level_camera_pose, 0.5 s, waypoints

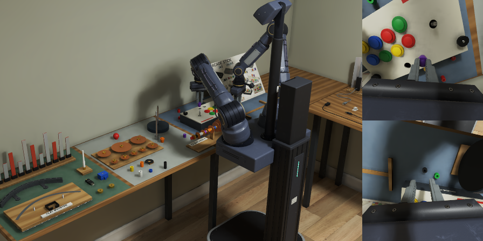R 338 1249 2787, 0 100 0, -53 0 -85, 29. L 116 1251 2848, 0 100 -1, -97 0 -22, 13. Base. Camera 1372, 0 44 90, 100 0 0
R584812947500600500447500415029 L529813962500600499403500478013 B500500500

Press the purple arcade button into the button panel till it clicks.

R585812947 L537816975499600500402499479009
